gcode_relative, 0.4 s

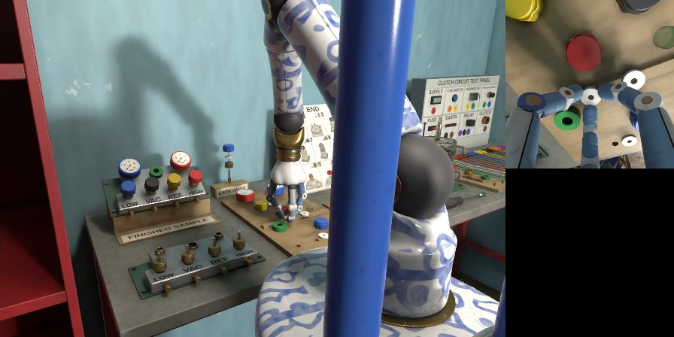R 494 -29 22, 0 -1 -100, -66 -75 1, 20, tips 0 -17 147, 17 10 146, -15 9 147. Base. Camera -306 328 407, 91 -30 -29, -31 -95 -1

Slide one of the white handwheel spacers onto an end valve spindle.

G91 G1 X0.0 Y0.0 Z0.0 A0.0 B0.0 C0.0 S2.3
M100 (thumb) 0.0 8.5 -2.9
M100 (index) -2.7 -2.0 -3.0
M100 (middle) 9.8 -5.7 -3.4
